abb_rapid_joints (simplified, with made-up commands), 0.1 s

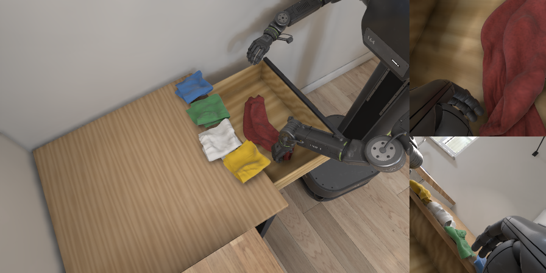R joints -38 44 18 119 113 -21 -75, 411 -316 887, 59 26 -76, 65 40 64, 34, tips 12 16 105, 18 62 105, 3 62 105, -10 63 102, -23 64 92. L joints 59 20 -97 77 59 -64 46, 452 51 713, -49 18 -85, -80 28 52, 32, tips 13 -17 105, 18 -62 105, 3 -61 106, -11 -62 102, -23 -64 91. Torso joints 734. Base. Camera 873 429 1802, -11 -48 -87, -92 38 -9
T_ROB_R: MoveAbsJ [-38.0,43.7,18.3,118.7,113.0,-21.1,-74.8], v10, fine, tool0;
T_ROB_R: g_MoveTo 34.0;
T_ROB_R: Set_thumb [12.3,15.9,104.7];
T_ROB_R: Set_index [18.0,62.5,105.5];
T_ROB_R: Set_middle [3.2,62.4,105.4];
T_ROB_R: Set_ring [-10.4,63.0,102.4];
T_ROB_R: Set_little [-23.4,64.4,91.8];
T_ROB_L: MoveAbsJ [59.0,19.8,-96.7,76.8,59.4,-64.0,46.2], v10, fine, tool0;
T_ROB_L: g_MoveTo 32.2;
T_ROB_L: Set_thumb [12.8,-16.9,105.0];
T_ROB_L: Set_index [17.7,-61.9,105.4];
T_ROB_L: Set_middle [3.4,-61.5,105.5];
T_ROB_L: Set_ring [-10.7,-62.1,102.4];
T_ROB_L: Set_little [-23.1,-63.8,91.5];
Set_torso [734.0];
Set_base [0.0,0.0,0.0];

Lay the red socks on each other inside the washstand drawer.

T_ROB_R: g_MoveTo 34.2;
T_ROB_R: Set_thumb [12.4,16.0,104.7];
T_ROB_R: Set_index [17.9,62.0,105.4];
T_ROB_R: Set_middle [3.2,61.9,105.4];
T_ROB_R: Set_ring [-10.4,62.5,102.4];
T_ROB_R: Set_little [-23.3,63.7,91.8];
T_ROB_L: MoveAbsJ [61.1,21.9,-96.5,84.4,52.1,-63.4,55.5], v400, fine, tool0;
T_ROB_L: Set_thumb [13.0,-17.0,105.0];
T_ROB_L: Set_index [17.6,-62.6,105.3];
T_ROB_L: Set_middle [3.4,-61.0,105.4];
T_ROB_L: Set_ring [-10.6,-62.5,102.4];
T_ROB_L: Set_little [-22.9,-63.5,91.3];
